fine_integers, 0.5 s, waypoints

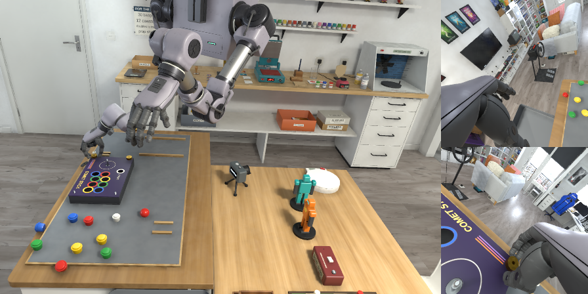R 371 -357 952, -1 0 -100, 71 -70 0, 31, tips 15 24 124, 22 70 126, 5 70 125, -11 40 64, -27 38 57. L 589 256 1362, 0 0 -100, -100 0 0, 96, tips 15 12 123, 26 -105 124, 5 -106 125, -16 -106 122, -40 -102 103. Base. Camera 1079 794 1723, -73 -48 -48, -58 81 7
37142,-35657,95225,28957,12160,-163,3089,1510,2371,12431,2249,6954,12565,500,6965,12535,-1133,3977,6366,-2725,3835,5675,58925,25567,136226,22199,-22211,-4,9600,1503,1200,12308,2592,-10545,12443,500,-10621,12530,-1612,-10634,12168,-3973,-10203,10318,0,0,0

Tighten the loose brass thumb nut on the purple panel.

37080,-35766,95231,19371,24789,-68,3016,1506,2387,12432,2210,6899,12566,500,7009,12532,-1135,3984,6603,-2726,3739,5913,58942,25561,136234,22211,-22218,2,9600,1500,1200,12308,2592,-10545,12443,500,-10621,12529,-1612,-10634,12168,-3973,-10203,10318,1,4,1
